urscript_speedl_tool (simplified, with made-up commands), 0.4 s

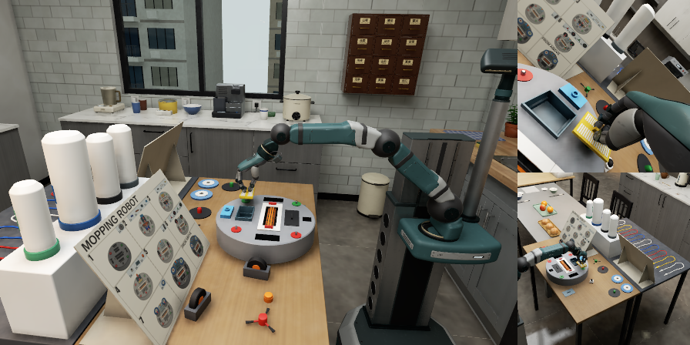R -30 497 1087, 0 100 0, -100 0 7, 1, tips 15 40 124, 23 56 125, 6 56 125. Base. Camera 1495, 1 37 93, 100 -2 0

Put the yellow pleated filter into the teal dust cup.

speedl(in_tool([0.000, 0.000, 0.000, 0.00, 0.00, 0.00]), a=5)
rq_move(255)
set_thumb([0.000, 0.000, 0.000])
set_index([0.000, 0.000, 0.000])
set_middle([0.000, 0.000, 0.000])
set_base([0.176, -0.007, -0.215])
